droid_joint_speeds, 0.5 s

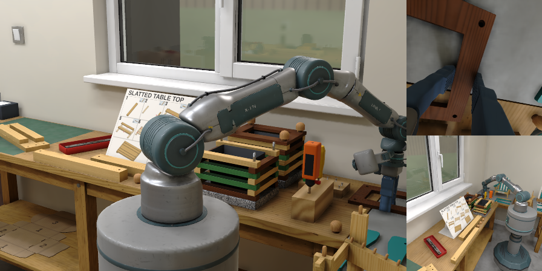R joints 51 65 58 -3 62 -120, 464 -552 14, -10 4 -99, -94 33 11, 39. Torso joints 133. Base. Camera -1107 -351 647, 94 22 -27, 23 -97 0

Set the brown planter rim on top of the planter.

[-0.02, -0.30, 0.12, 0.01, 0.18, 0.01, 0.71, 0.000, 0.000, 0.000, 0.000]
